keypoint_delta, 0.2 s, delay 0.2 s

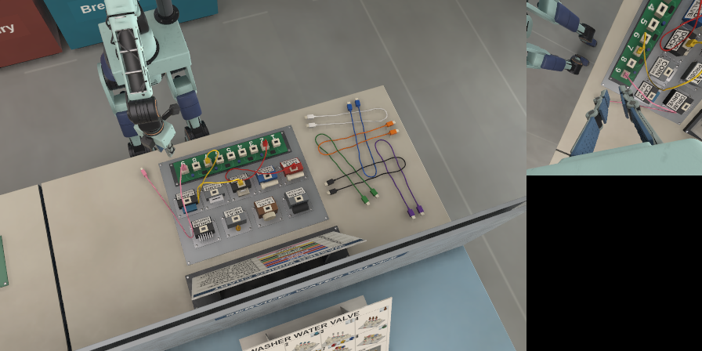R -263 1368 626, 3 100 7, 88 0 -47, 24. Base. Camera 1550, 3 93 37, 100 -3 0

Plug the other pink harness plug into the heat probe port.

R496509513479498491437499452 B500500500
